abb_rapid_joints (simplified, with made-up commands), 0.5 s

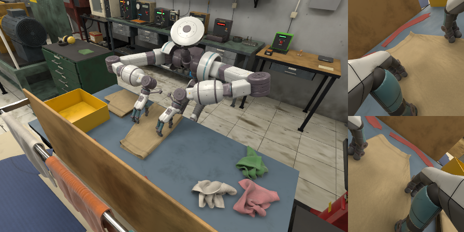R joints 121 37 -88 125 47 -87 84, 673 -3 23, 2 1 -100, 100 7 2, 80, tips 21 8 153, 29 108 154, 5 108 154. L joints -26 121 55 131 53 -60 80, 667 204 25, 2 0 -100, -100 7 -2, 80, tips 21 -8 153, 30 -108 155, 6 -109 154. Torso joints 266. Base. Camera 1371 751 825, -65 -45 -61, -60 80 5
T_ROB_R: MoveAbsJ [120.7,37.3,-87.7,125.2,47.4,-87.3,84.4], v10, fine, tool0;
T_ROB_R: g_MoveTo 79.9;
T_ROB_R: Set_thumb [21.2,7.7,153.1];
T_ROB_R: Set_index [29.4,107.9,154.3];
T_ROB_R: Set_middle [5.3,107.9,154.3];
T_ROB_L: MoveAbsJ [-26.4,120.9,54.7,130.8,53.2,-60.0,79.8], v10, fine, tool0;
T_ROB_L: g_MoveTo 80.1;
T_ROB_L: Set_thumb [21.1,-7.7,153.4];
T_ROB_L: Set_index [29.7,-107.8,154.5];
T_ROB_L: Set_middle [5.6,-108.5,154.5];
Set_torso [266.5];
Set_base [0.0,0.0,0.0];

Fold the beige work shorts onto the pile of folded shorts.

T_ROB_R: MoveAbsJ [120.6,37.3,-87.9,125.2,46.9,-87.3,84.6], v10, fine, tool0;
T_ROB_R: g_MoveTo 67.1;
T_ROB_R: Set_thumb [21.4,19.0,153.1];
T_ROB_R: Set_index [29.4,102.1,155.1];
T_ROB_R: Set_middle [5.5,104.6,154.3];
T_ROB_L: MoveAbsJ [-26.8,120.8,54.5,130.7,52.6,-59.7,80.0], v10, fine, tool0;
T_ROB_L: g_MoveTo 68.1;
T_ROB_L: Set_thumb [22.0,-17.6,153.4];
T_ROB_L: Set_index [29.7,-100.5,154.5];
T_ROB_L: Set_middle [5.6,-105.2,154.4];
